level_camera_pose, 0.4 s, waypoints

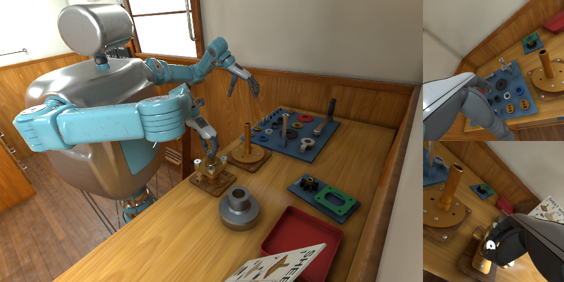R -50 456 647, -1 100 0, 66 0 -75, 15, tips 15 30 124, 25 60 126, 6 60 125. L 104 355 919, 0 100 0, -95 0 31, 96, tips 15 12 123, 21 -106 124, 4 -106 125. Base. Camera 1397, -5 54 84, 100 9 0
R488614412499600500566500425015t500500500i500500500m500500500 L526589480500600500405500531096t500500500i500500500m500500500 B500500500

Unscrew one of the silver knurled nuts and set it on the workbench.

R488614412499600500600501506000t501530487i496483494m499487494
